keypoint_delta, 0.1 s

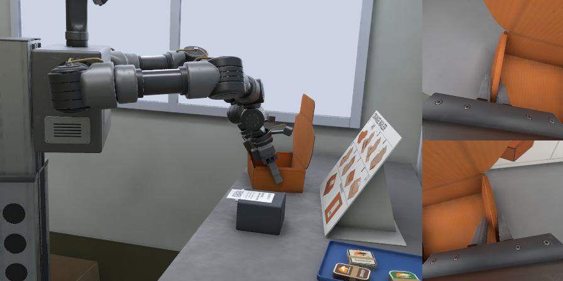R 226 456 1558, 42 91 2, 1 2 -100, 22. L 226 469 1782, 54 84 0, 0 0 -100, 9. Base. Camera 500, 1 22 98, 100 -4 0

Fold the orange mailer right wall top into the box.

R489515497526488485525487505 L501506500499500505499500496 B500500500
